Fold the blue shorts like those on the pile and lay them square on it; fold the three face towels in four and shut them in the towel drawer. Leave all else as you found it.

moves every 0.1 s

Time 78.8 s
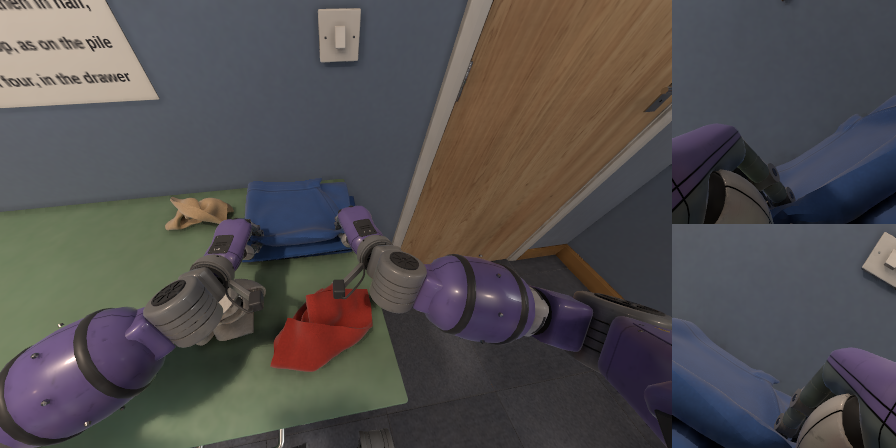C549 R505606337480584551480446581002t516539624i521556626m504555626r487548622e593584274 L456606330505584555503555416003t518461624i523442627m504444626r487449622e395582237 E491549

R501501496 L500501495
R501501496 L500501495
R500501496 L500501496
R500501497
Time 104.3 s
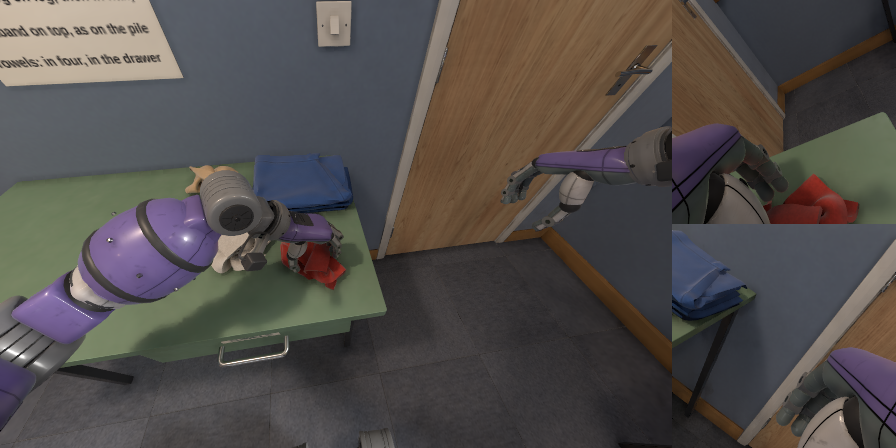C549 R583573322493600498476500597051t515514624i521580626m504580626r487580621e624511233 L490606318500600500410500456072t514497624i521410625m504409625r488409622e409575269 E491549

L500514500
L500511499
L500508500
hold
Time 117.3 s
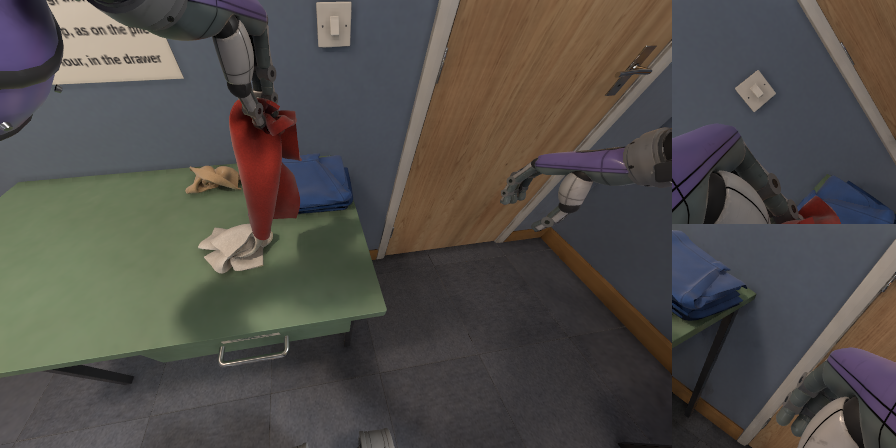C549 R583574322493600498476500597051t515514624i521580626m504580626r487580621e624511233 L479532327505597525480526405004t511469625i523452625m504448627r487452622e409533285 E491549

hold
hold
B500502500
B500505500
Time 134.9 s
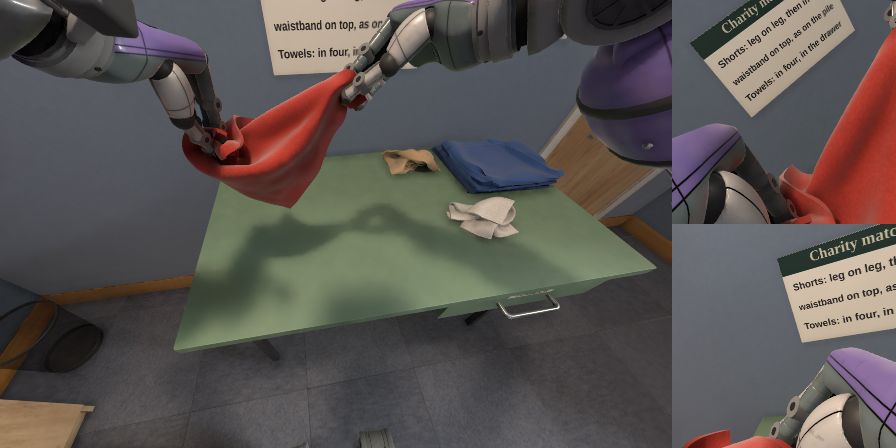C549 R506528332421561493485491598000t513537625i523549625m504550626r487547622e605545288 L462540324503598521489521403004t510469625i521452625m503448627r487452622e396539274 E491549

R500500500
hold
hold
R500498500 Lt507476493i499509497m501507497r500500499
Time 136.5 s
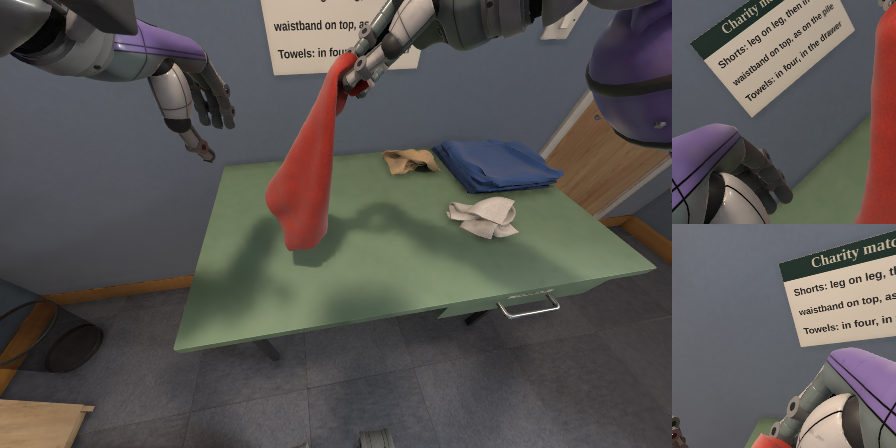C549 R506524332423564494485491598000t513537625i523549625m504550626r487547622e604542290 L462540324503598520489521403046t515484625i521423625m504423625r488423621e397538274 E491549

hold
hold
Lm500501500
R500498500 L497499500499500499500
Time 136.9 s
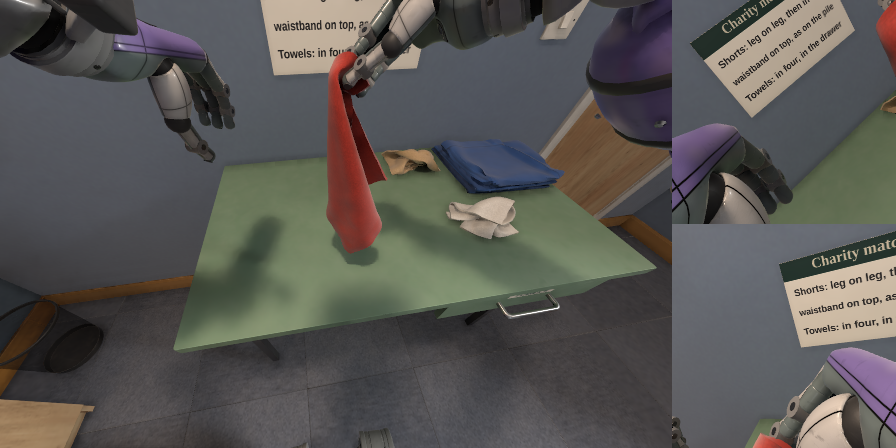C549 R506524332423564494485491598000t513537625i523549625m504550626r487547622e604542290 L462540324503598520489521403046t515484625i521423625m504423625r488423621e397538274 E491549

R499494500500500499500 L492497499498499495500
R498488499500500497500 L487496499497498491500
R497484499500500496500 L481496498495498487500
R498484500501500497500 L482497498495498484500
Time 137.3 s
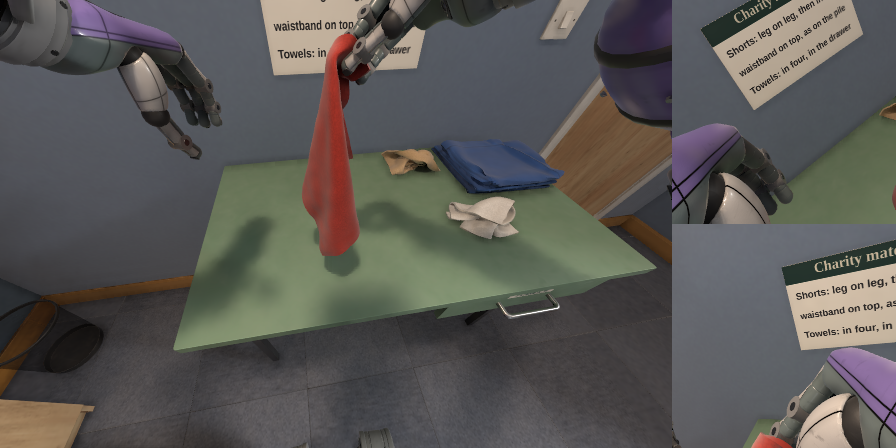C549 R505520331426567494485492598000t513537625i523549625m504550626r487547622e601539293 L457538324515598516494517402045t515484625i521423625m504423625r488423621e392540269 E491549

R498487500501500498500 L488499499496497483500
R499490500500500498500 L493501500497497482500
R500493500 L496504500498497482500
R499495500500501499500 L497507500499497482500
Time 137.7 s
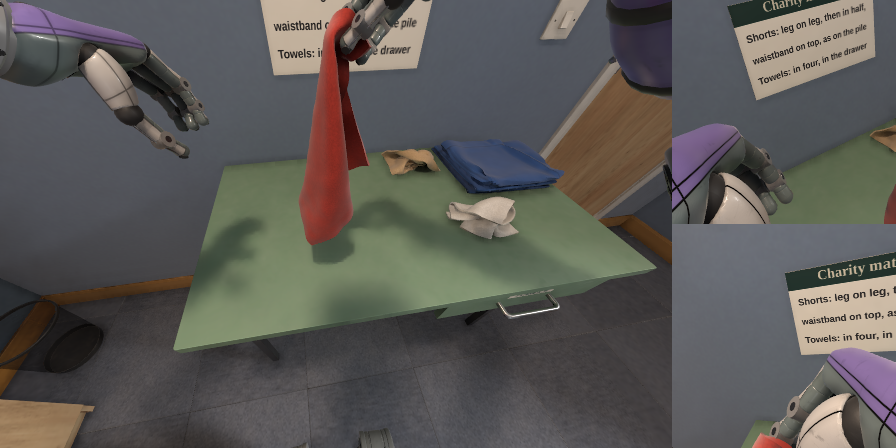C549 R505515331427569494484491598000t513537625i523549625m504550626r487547622e598536295 L454538323539591512502512401045t515484625i521423625m504423625r488423621e387546260 E491549

R499495500 L497509500499497482500e489514474
R499495500500500499500 L497512500498498482500
R500495500 L498514500498498482500
R500496500501500499500 L498517500499498481500
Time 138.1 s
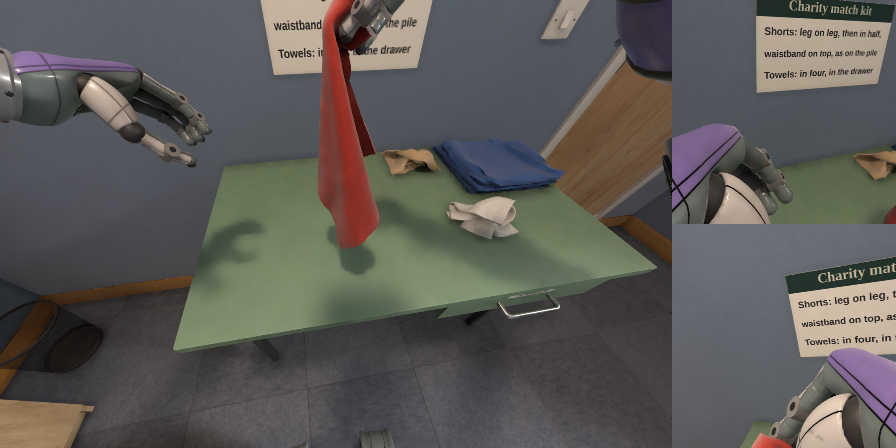C549 R505513331428570495485492599000t513537625i523549625m504550626r487547622e597534297 L454543323562578512508508401045t515484625i521423625m504423625r488423621e383552249 E491549

R500497499 L498519499499498481500
R499497499 L498521500499498482500
L498523500500498482500
R500499501 L499526500500499482500
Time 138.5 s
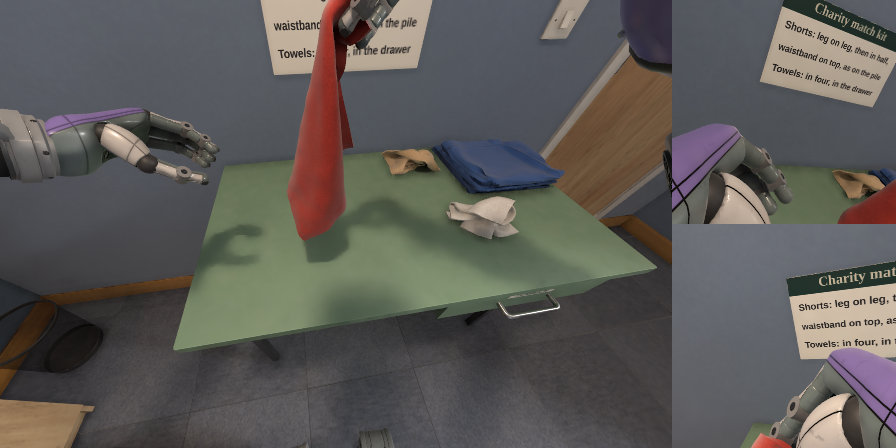C549 R504512331429570496485491598000t513537625i523549625m504550626r487547622e597533297 L454551323581558513513504401045t515484625i521423625m504423625r488423621e381559236 E491549

R500498500 L499529500500499482500
R500498500500500499500 L498528500500499483500
L498522500500499487500
L499515500499499492500
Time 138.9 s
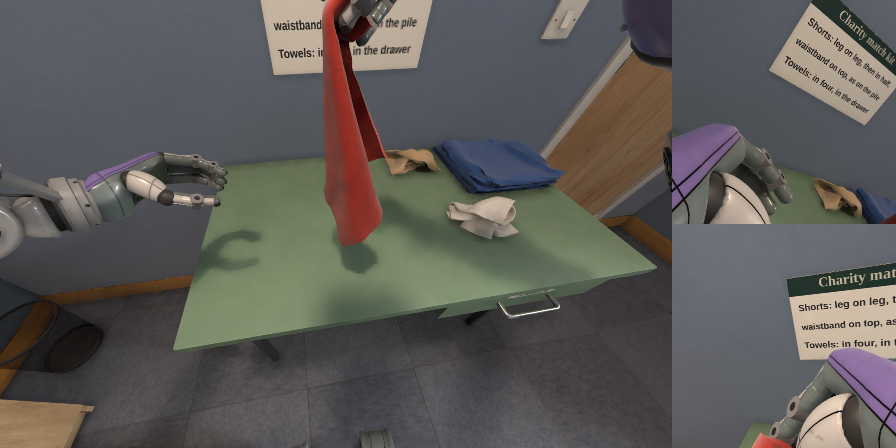C549 R504511331429571496485491598000t513537625i523549625m504550626r487547622e596532297 L454561323592537514515501401045t515484625i521423625m504423625r488423621e383567227 E491549

L500507500
hold
L500500500500500500500
hold
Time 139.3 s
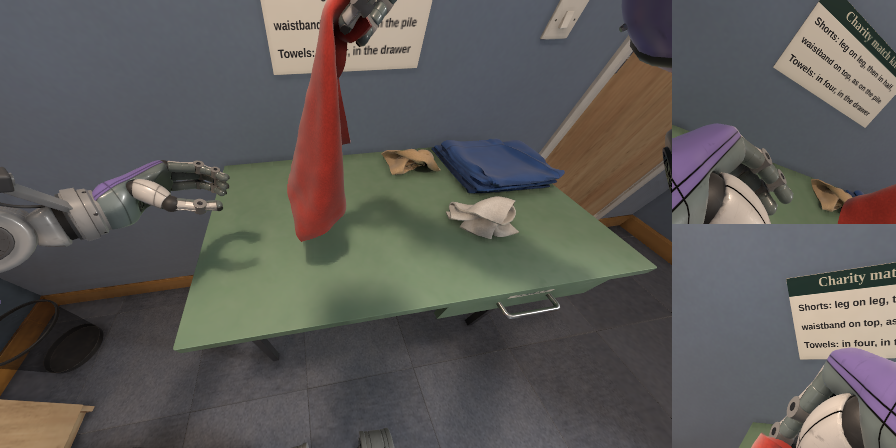C549 R504511331429571496485491598000t513537625i523549625m504550626r487547622e596532297 L454563323593534514515500401045t515484625i521423625m504423625r488423621e384568226 E491549

hold
hold
hold
hold
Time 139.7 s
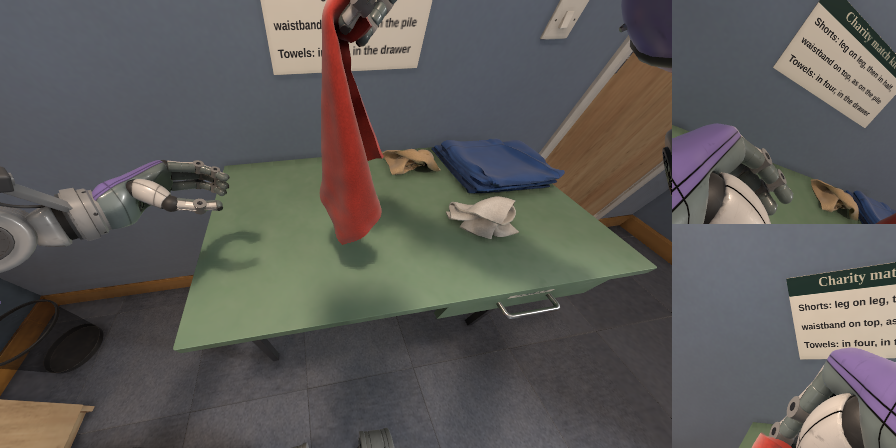C549 R504511331429571496485491598000t513537625i523549625m504550626r487547622e596532297 L454563323593534514515500401045t515484625i521423625m504423625r488423621e384568226 E491549

hold
hold
hold
hold
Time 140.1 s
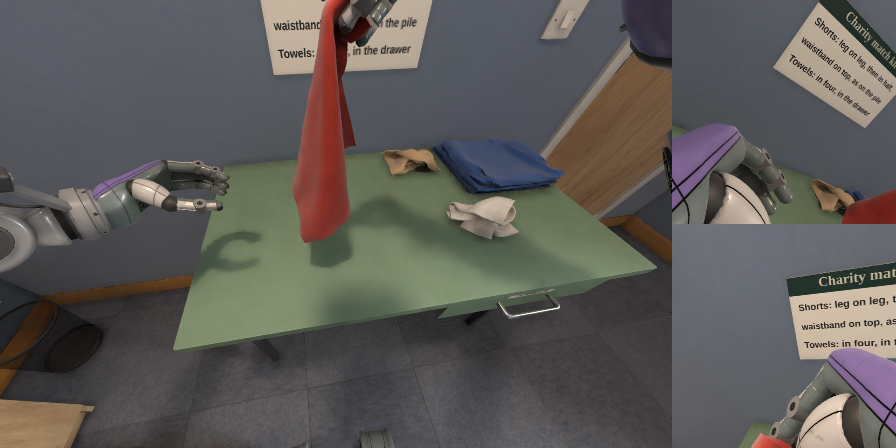C549 R504511331429571496485491598000t513537625i523549625m504550626r487547622e596532297 L454563323593534514515500401045t515484625i521423625m504423625r488423621e384568226 E491549

hold
hold
hold
hold
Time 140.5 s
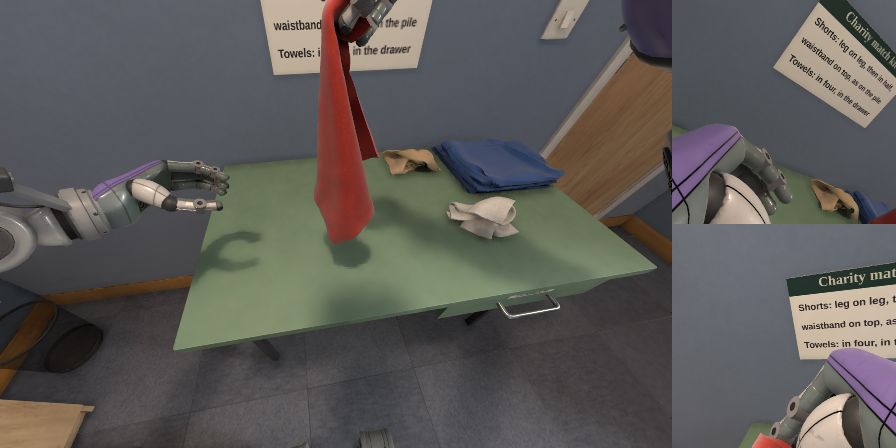C549 R504511331429571496485491598000t513537625i523549625m504550626r487547622e596532297 L454563323593534514515500401045t515484625i521423625m504423625r488423621e384568226 E491549

hold
hold
hold
hold
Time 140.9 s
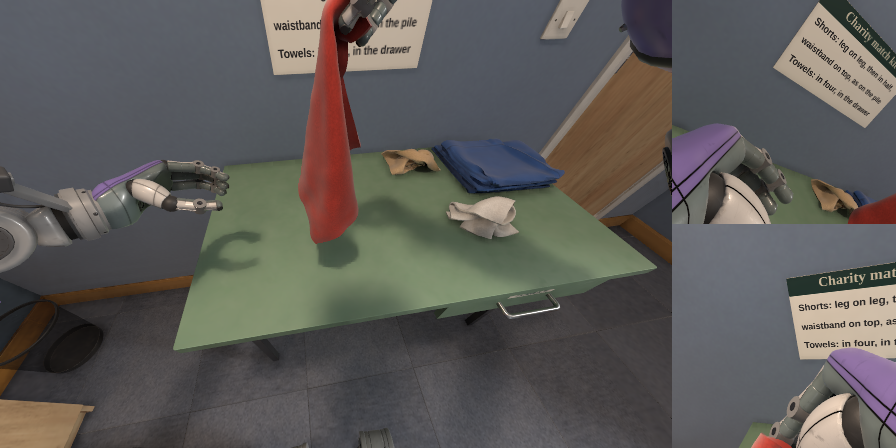C549 R504511331429571496485491598000t513537625i523549625m504550626r487547622e596532297 L454563323593534514515500401045t515484625i521423625m504423625r488423621e384568226 E491549

hold
hold
hold
hold
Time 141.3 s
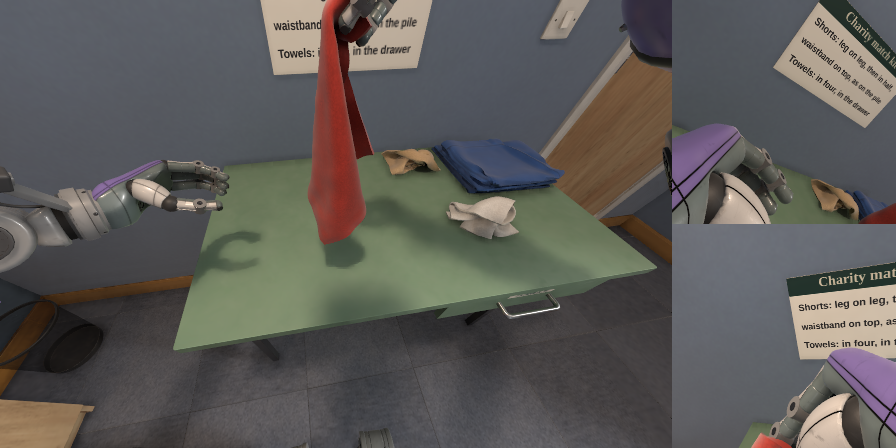C549 R504511331429571496485491598000t513537625i523549625m504550626r487547622e596532297 L454563323593534514515500401045t515484625i521423625m504423625r488423621e384568226 E491549

hold
hold
hold
hold
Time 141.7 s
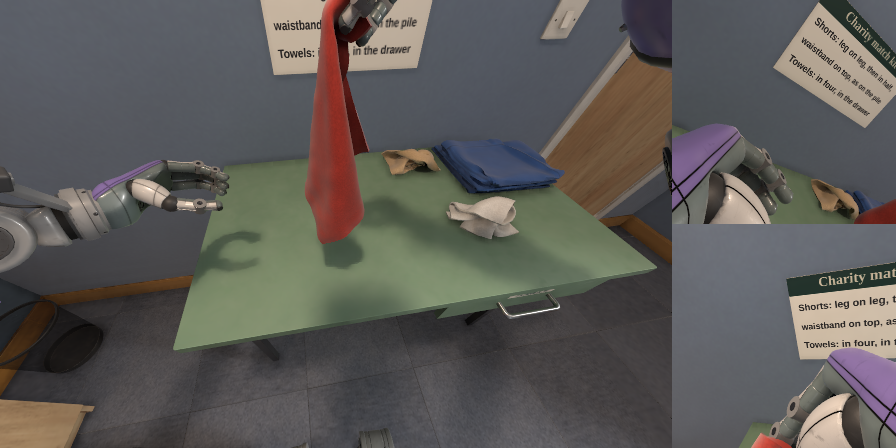C549 R504511331429571496485491598000t513537625i523549625m504550626r487547622e596532297 L454563323593534514515500401045t515484625i521423625m504423625r488423621e384568226 E491549

hold
hold
R500500500500500498500
R500500500501501495500
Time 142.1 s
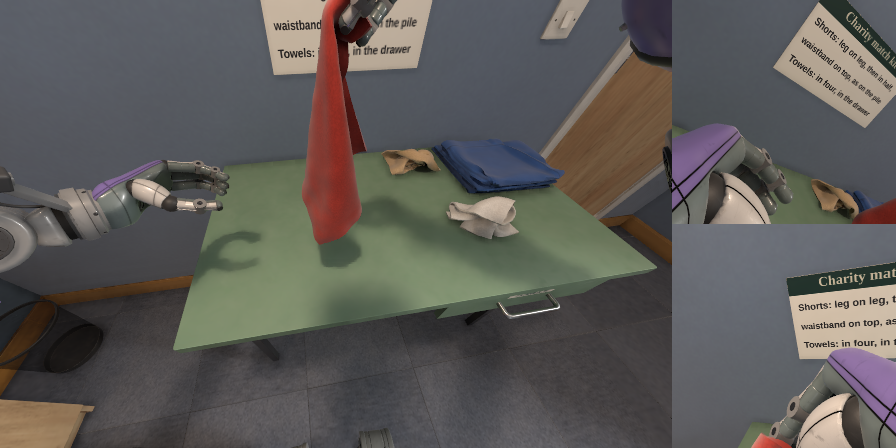C549 R504511331430571496485491598000t513537625i523549625m504550626r487547622e596532298 L454563323593534514515500401045t515484625i521423625m504423625r488423621e384568226 E491549

R499500499502501491500
R498500499502501489500
R498500500503501488500
R498500500503502487500
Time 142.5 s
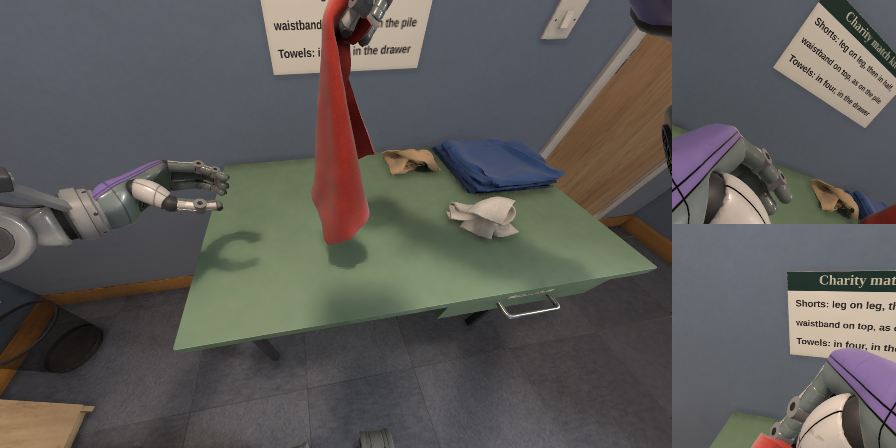C549 R504512331442581499485490598000t513537625i523548625m504550626r487547622e592527300 L454563323593534514515500401045t515484625i521423625m504423625r488423621e384568226 E491549

R498500499502502487500
R498500499502501488500
R498501500503501488500
R499501500503502488500e490483502
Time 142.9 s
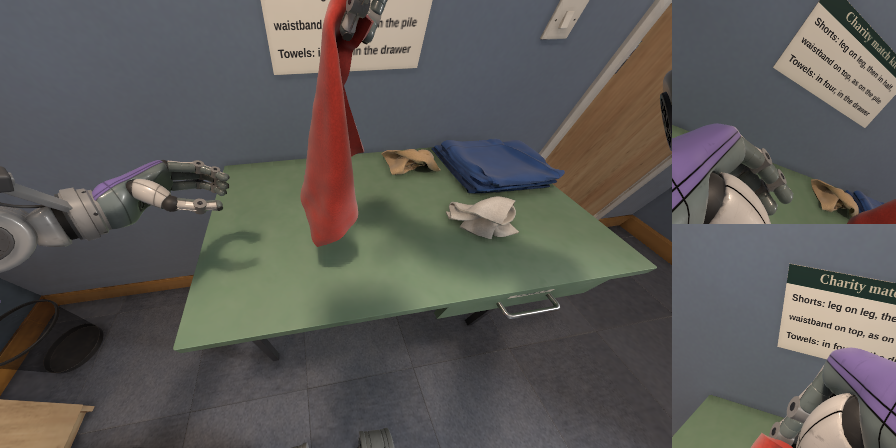C549 R504512331458591503485490598000t513537625i523548625m504550626r487547622e587520302 L454563323593534514515500401045t515484625i521423625m504423625r488423621e384568226 E491549

R498500499503502488500
R498500499503501488500
R498501499502501488500e490482500
R498501500502501488500e493477496
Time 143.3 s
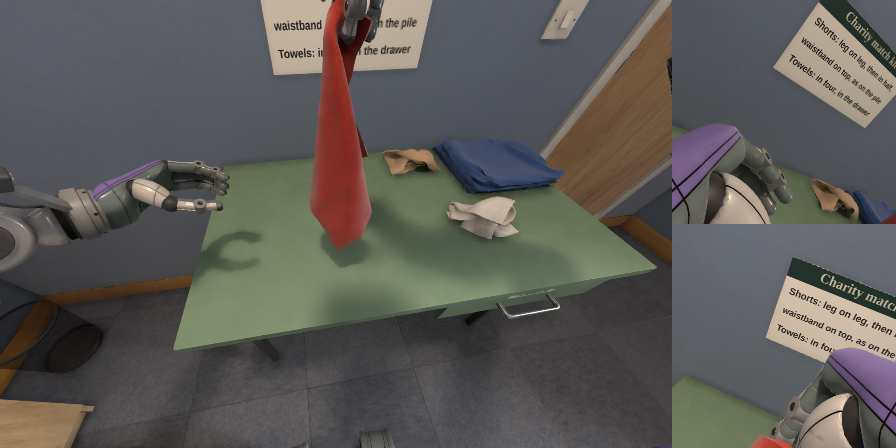C549 R504513331475597507486489598000t513537625i523548625m504550626r487547622e582513303 L454563323593534514515500401045t515484625i521423625m504423625r488423621e384568226 E491549

R498501499503501487500e493476495
R498501499503502488500e492477495
R498500500503502488500e492477494 L500500500
R498501500502501488500e491479494
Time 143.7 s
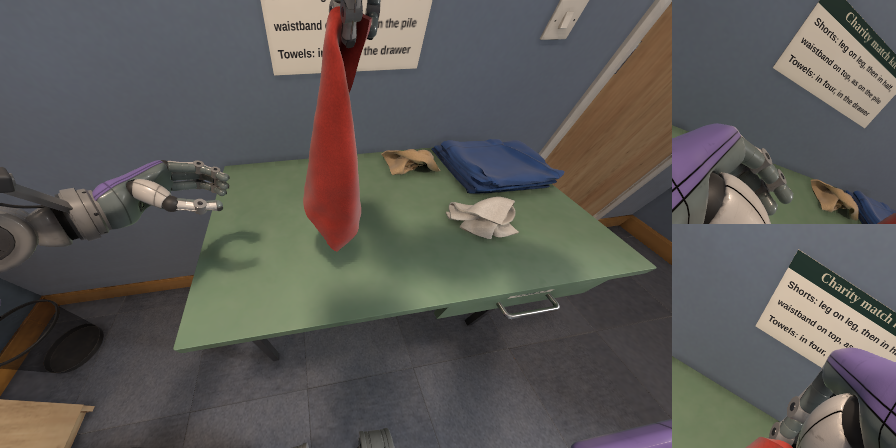C549 R504514331494599512486488598000t513537625i523548625m504550626r487547622e579502300 L454563323593534514515500401045t515484625i521423625m504423625r488423621e384568226 E491549

R498501499502501488500
R498501499503502488500
R498502500503502488500
R498502500503501488500
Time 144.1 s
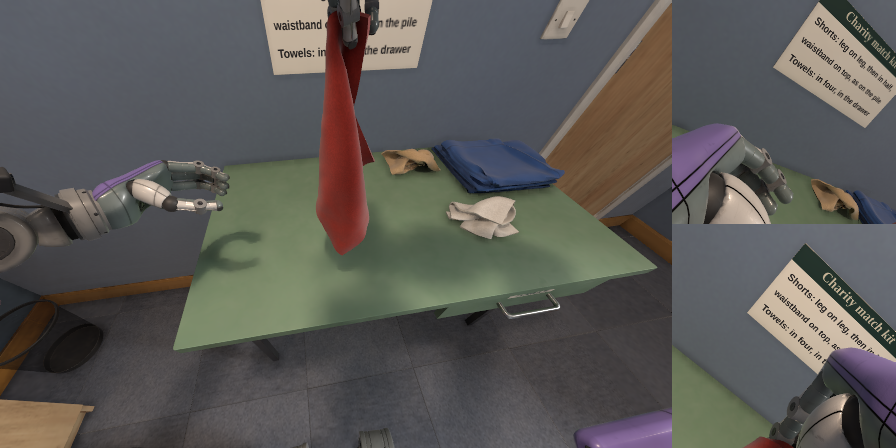C549 R504514331512598515486487598000t513537625i523548625m504550626r487547622e572496300 L454563323593534514515500401045t515484625i521423625m504423625r488423621e384568226 E491549

R498502499502501488500e486489498
R498501499502501489500e487485495
R498501500502501491500e490486494
R499501500502501493500
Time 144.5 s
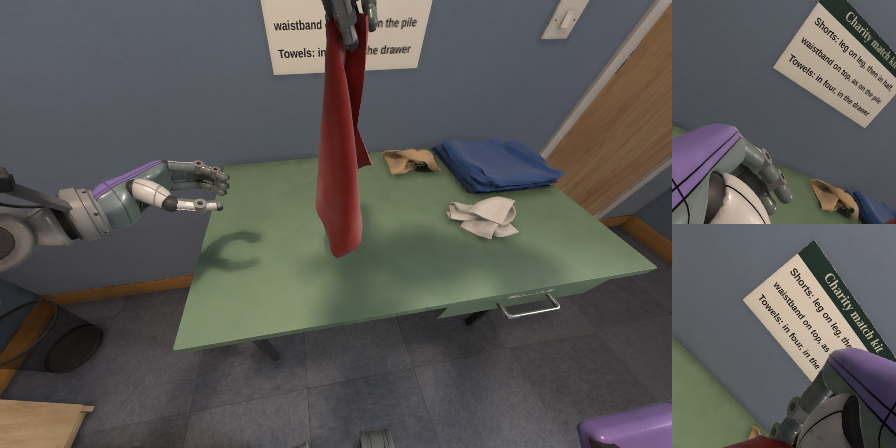C549 R504515331529594518485486598000t513537625i523548625m504550626r487547622e567491298 L454563323593534514515500401045t515484625i521423625m504423625r488423621e384568226 E491549

hold
hold
hold
hold
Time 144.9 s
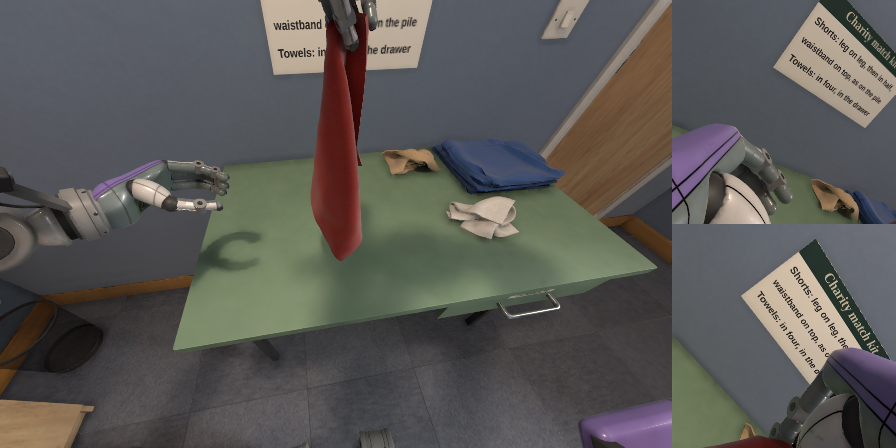C549 R504515331532593518485486598000t513537625i523548625m504550626r487547622e566490298 L454563323593534514515500401045t515484625i521423625m504423625r488423621e384568226 E491549

hold
hold
hold
hold
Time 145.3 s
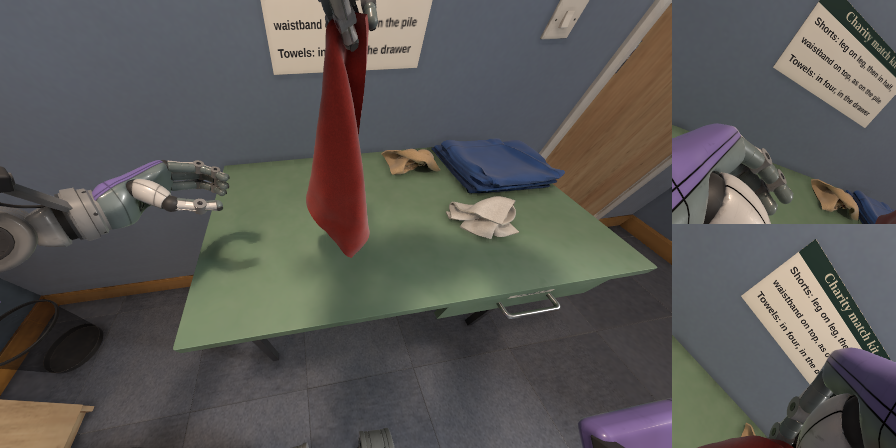C549 R504515331532593518485486598000t513537625i523548625m504550626r487547622e566490298 L454563323593534514515500401045t515484625i521423625m504423625r488423621e384568226 E491549

hold
hold
hold
hold
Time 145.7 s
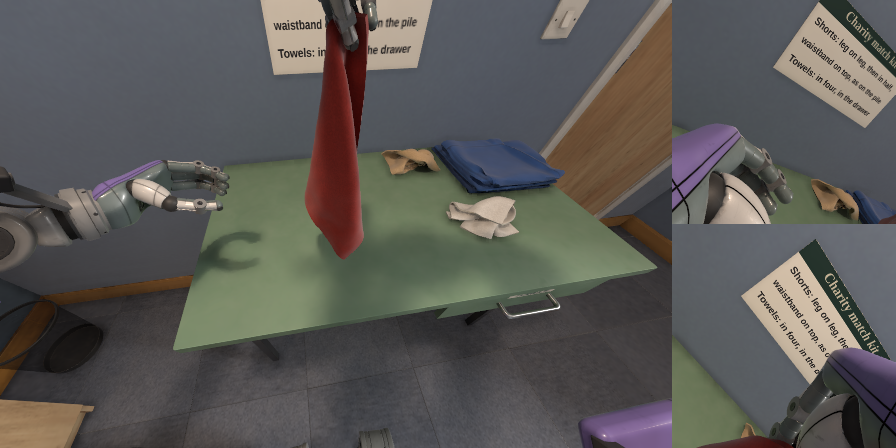C549 R504515331532593518485486598000t513537625i523548625m504550626r487547622e566490298 L454563323593534514515500401045t515484625i521423625m504423625r488423621e384568226 E491549

hold
hold
hold
hold
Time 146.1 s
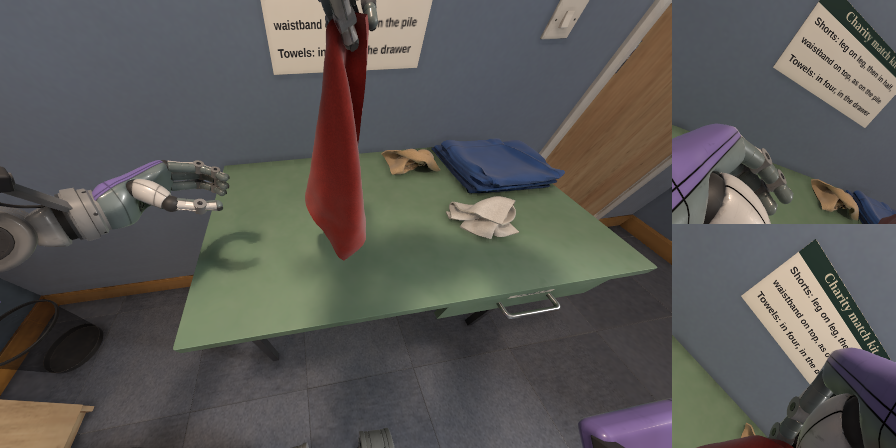C549 R504515331532593518485486598000t513537625i523548625m504550626r487547622e566490298 L454563323593534514515500401045t515484625i521423625m504423625r488423621e384568226 E491549

hold
hold
hold
hold
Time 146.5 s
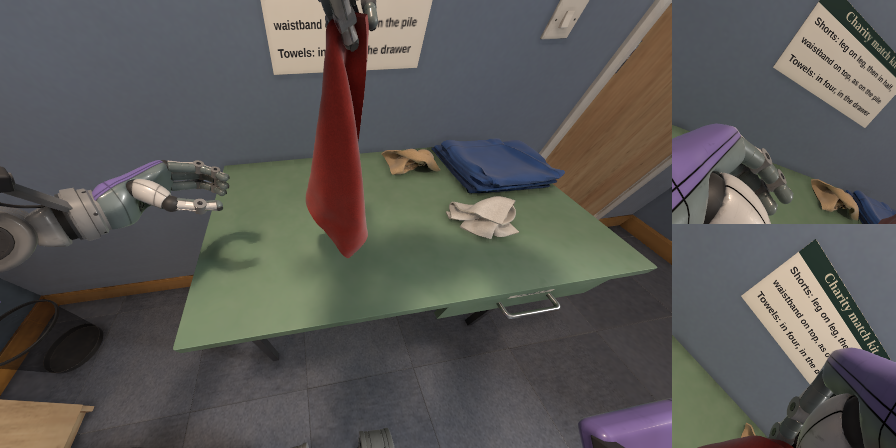C549 R504515331532593518485486598000t513537625i523548625m504550626r487547622e566490298 L454563323593534514515500401045t515484625i521423625m504423625r488423621e384568226 E491549

hold
hold
hold
hold
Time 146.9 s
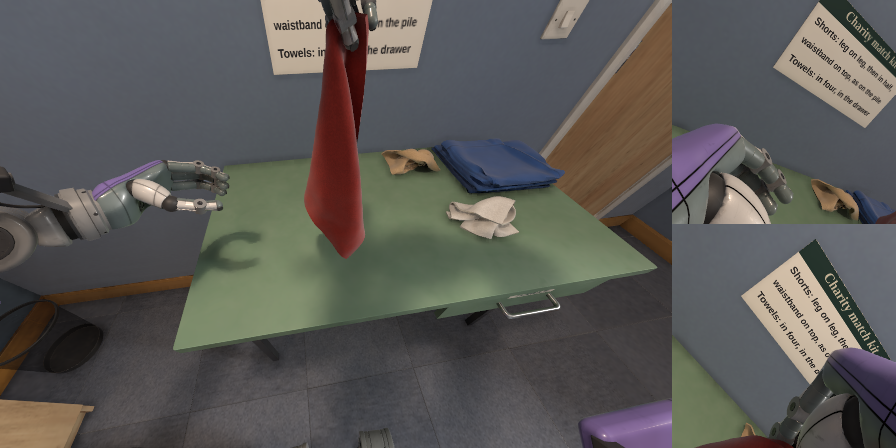C549 R504515331532593518485486598000t513537625i523548625m504550626r487547622e566490298 L454563323593534514515500401045t515484625i521423625m504423625r488423621e384568226 E491549

hold
hold
hold
hold
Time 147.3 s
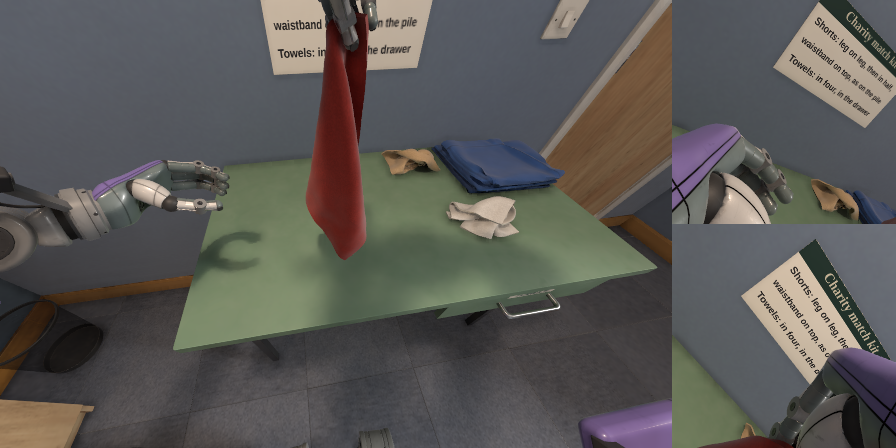C549 R504515331532593518485486598000t513537625i523548625m504550626r487547622e566490298 L454563323593534514515500401045t515484625i521423625m504423625r488423621e384568226 E491549

hold
hold
hold
hold
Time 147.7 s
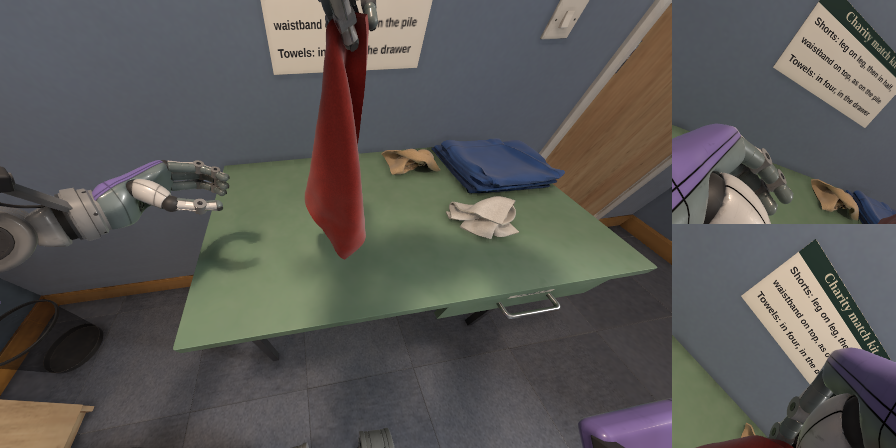C549 R504515331532593518485486598000t513537625i523548625m504550626r487547622e566490298 L454563323593534514515500401045t515484625i521423625m504423625r488423621e384568226 E491549

hold
hold
hold
hold
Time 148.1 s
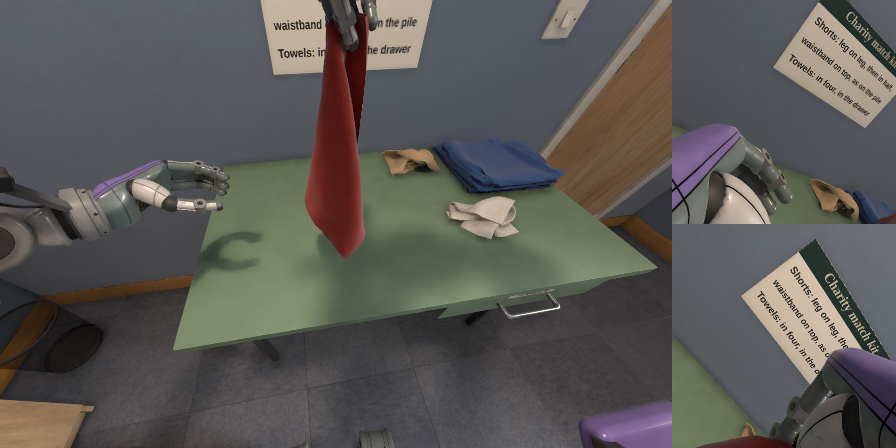C549 R504515331532593518485486598000t513537625i523548625m504550626r487547622e566490298 L454563323593534514515500401045t515484625i521423625m504423625r488423621e384568226 E491549

hold
hold
hold
hold
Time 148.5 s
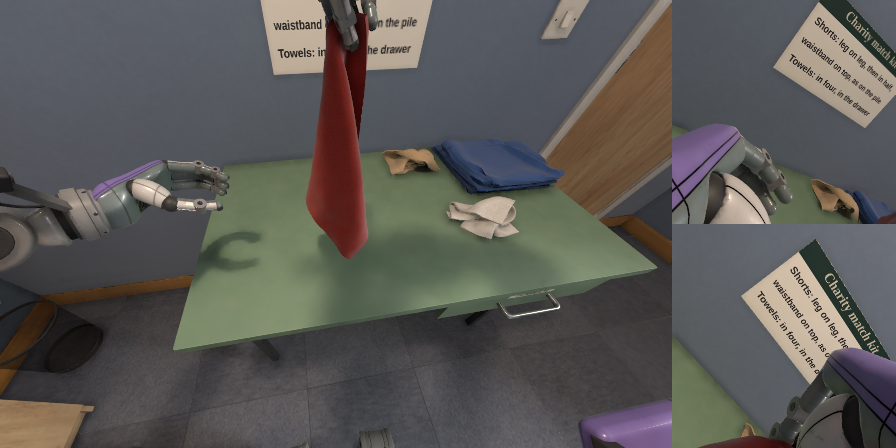C549 R504515331532593518485486598000t513537625i523548625m504550626r487547622e566490298 L454563323593534514515500401045t515484625i521423625m504423625r488423621e384568226 E491549

hold
hold
hold
hold
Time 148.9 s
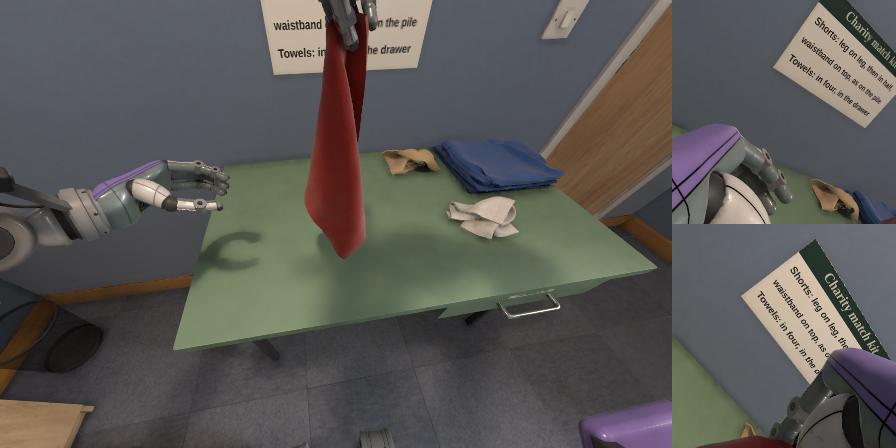C549 R504515331532593518485486598000t513537625i523548625m504550626r487547622e566490298 L454563323593534514515500401045t515484625i521423625m504423625r488423621e384568226 E491549

hold
hold
hold
hold
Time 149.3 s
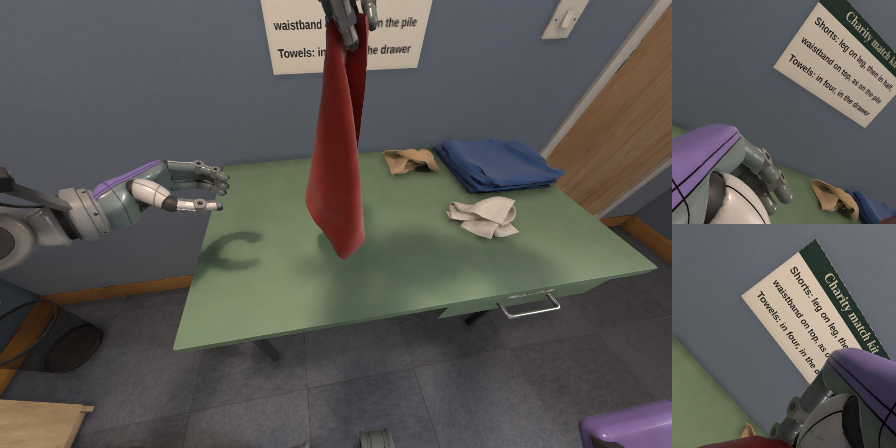C549 R504515331532593518485486598000t513537625i523548625m504550626r487547622e566490298 L454563323593534514515500401045t515484625i521423625m504423625r488423621e384568226 E491549

hold
hold
hold
hold
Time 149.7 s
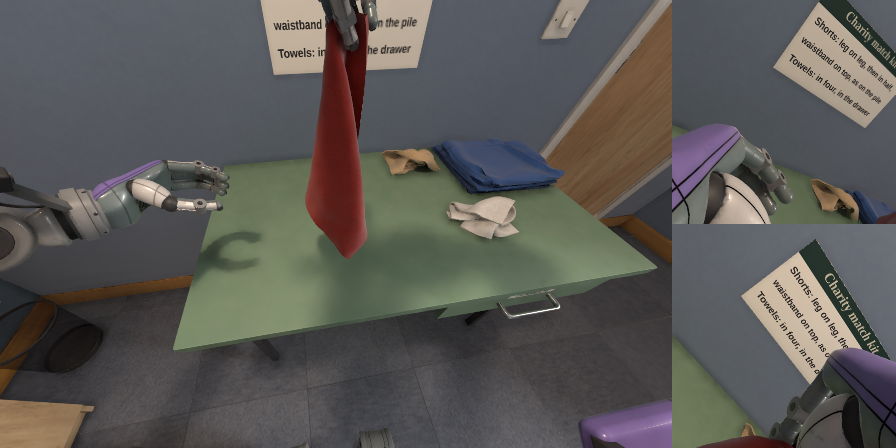C549 R504515331532593518485486598000t513537625i523548625m504550626r487547622e566490298 L454563323593534514515500401045t515484625i521423625m504423625r488423621e384568226 E491549

hold
hold
R500500500500496500500
R500500500500492500500e508500498
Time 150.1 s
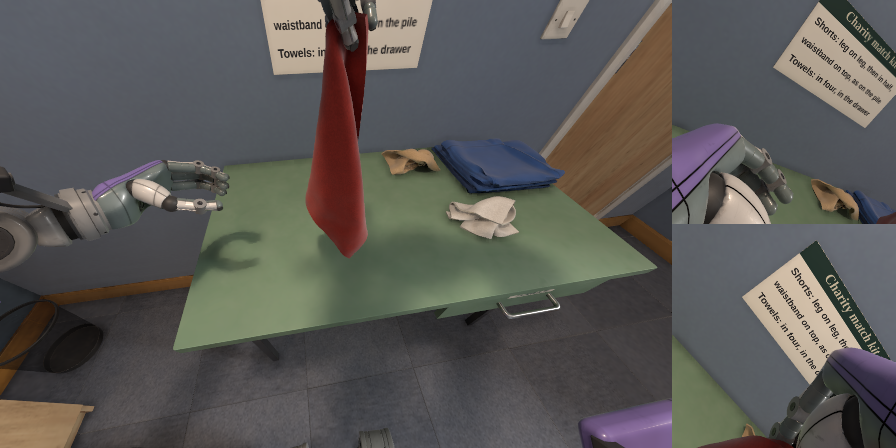C549 R504515331531593519483486597000t513537625i523548625m504550626r487547622e567490298 L454563323593534514515500401045t515484625i521423625m504423625r488423621e384568226 E491549

R500500499500488500500
R501500499500485500500
R501500499500484500500
R501500499500484500500
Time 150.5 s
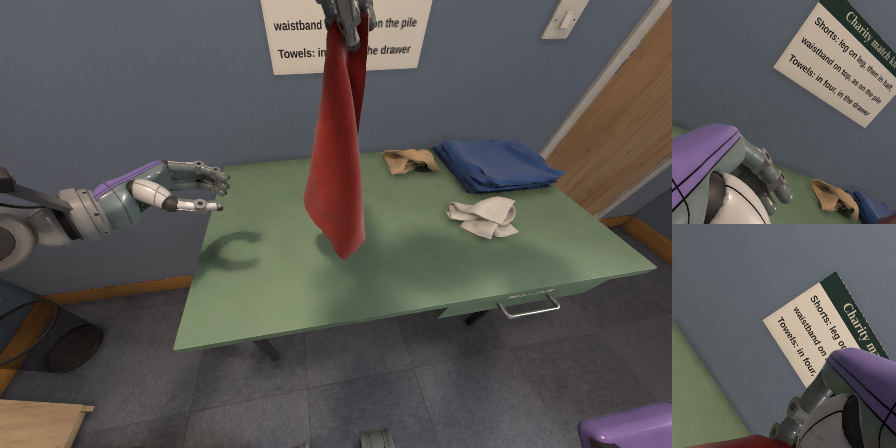C549 R504515331527593525463486592000t513537625i523548625m504550626r487547622e573493298 L454563323593534514515500401045t515484625i521423625m504423625r488423621e384568226 E491549

R501500499500483500500
R501500500499483500500
R501500500499483500500
R500500500500483500500
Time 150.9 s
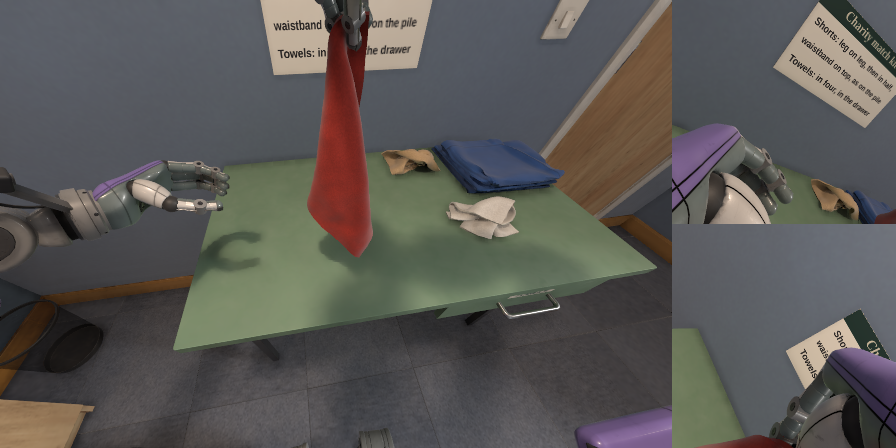C549 R504515331520593531441486579000t513537625i523548625m504550626r487547622e580498297 L454563323593534514515500401045t515484625i521423625m504423625r488423621e384568226 E491549

R501500500500484500500e516510497
R501500499500484500500
R501500499500483501500
R501500500500483501500
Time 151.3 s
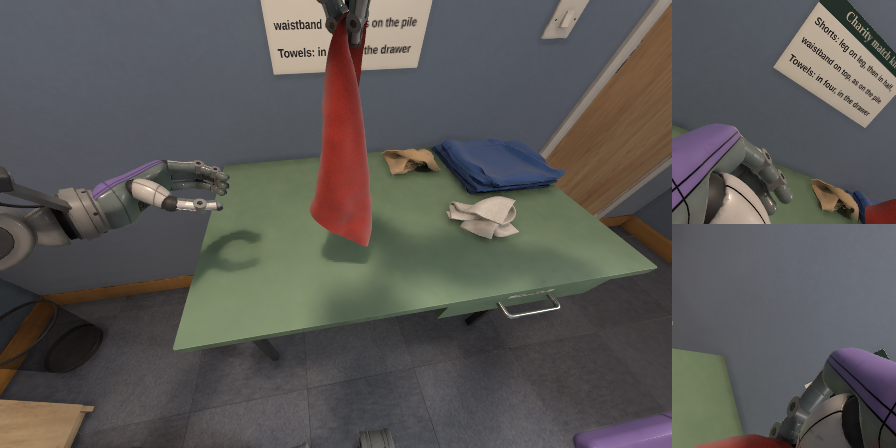C549 R504515331511593535423486562000t514537625i523548625m504550626r487547622e586502296 L454563323593534514515500401045t515484625i521423625m504423625r488423621e384568226 E491549

R502500500499483500500
R501500500499484500500
R501500500500484500500
R501500500500483500500
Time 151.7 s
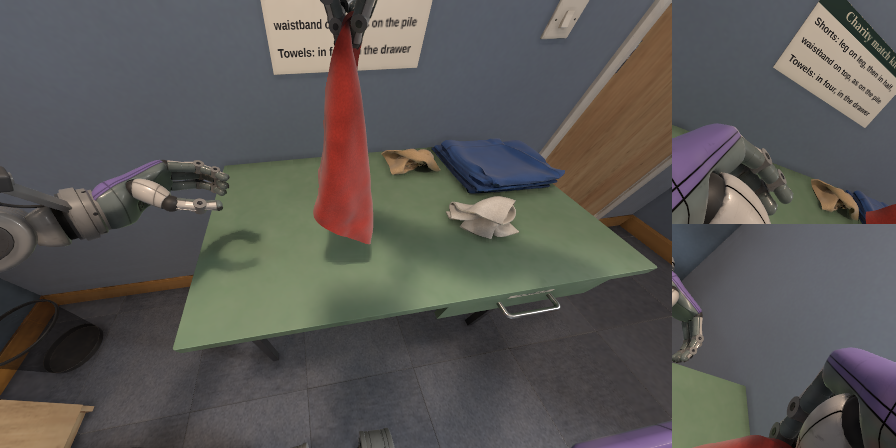C549 R504515331502593537410486540000t514537625i523548625m504550626r487547622e590508296 L454563323593534514515500401045t515484625i521423625m504423625r488423621e384568226 E491549

R501500500500483500500e506507499
R501500501500483500500
R501500501500483500500
R501501500499484500500
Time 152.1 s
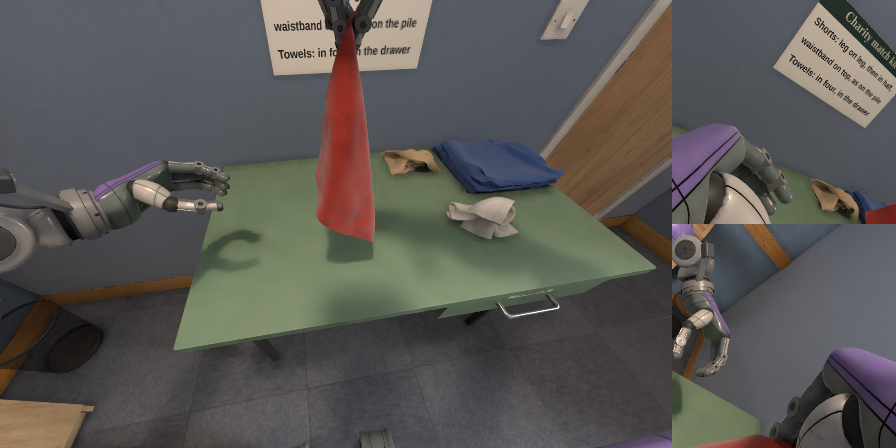C549 R504515331493593536402486516000t514537625i523548625m504550626r487547622e592512297 L454563323593534514515500401045t515484625i521423625m504423625r488423621e384568226 E491549

R501500500499484500500
R501500500500483500500
R501500501500483500500
R501500501500484500500
